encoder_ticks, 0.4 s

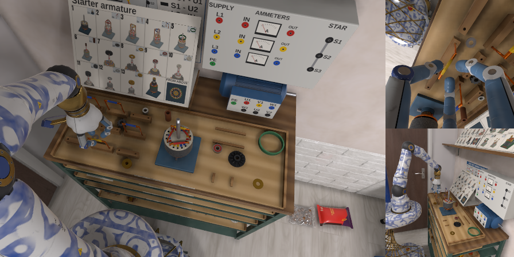R joints -53 16 -29 115 10 51 18, 405 181 102, -1 0 -100, 100 1 -1, 24, tips 0 -20 146, 17 9 146, -17 10 146. Torso joints 507. Base. Camera 120 -158 797, 48 7 -87, 22 -97 4
1442,2236,1713,3361,2166,2630,2250,24,0,-20,146,17,9,146,-17,10,146,507,0,0,2048

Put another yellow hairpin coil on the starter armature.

1427,2252,1692,3369,2187,2610,2231,11,0,-14,144,9,6,143,-10,7,143,507,0,0,2048
